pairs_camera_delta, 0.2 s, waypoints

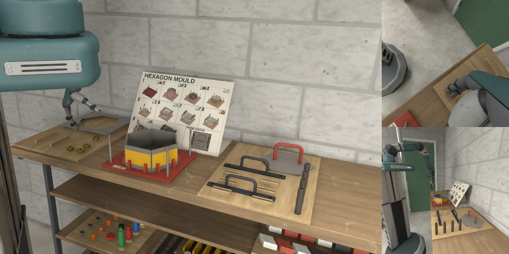R -367 -29 1155, 57 81 16, -80 48 36, 96, tips 15 -11 123, 21 103 125, 4 103 125. Base. Camera 553, 3 -94 -35

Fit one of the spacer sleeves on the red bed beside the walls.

position x=+17 y=+1 z=-2 rotation rx=+0.0 ry=-0.1 rz=+0.0 grip=-24 thumb thumb_x=+0 thumb_y=+16 thumb_z=+1 index index_x=+0 index_y=-14 index_z=+1 middle middle_x=+0 middle_y=-12 middle_z=+0 | base forward=+0 left=+0 turn_left=+0.0
